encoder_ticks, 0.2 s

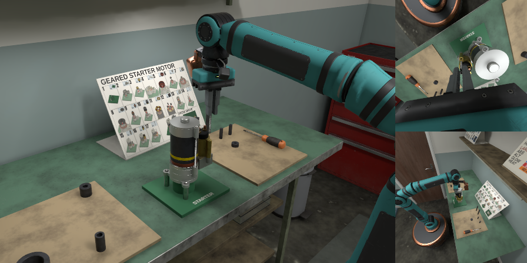R joints 6 -11 93 0 98 19, 524 -50 267, 0 0 -100, 43 90 0, 8. Base. Camera 8 739 654, 52 -73 -44, -80 -59 4
2118,1919,3111,2048,3161,2269,8,0,0,2048

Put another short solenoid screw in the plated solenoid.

2119,1917,3121,2048,3152,2268,0,0,0,2048
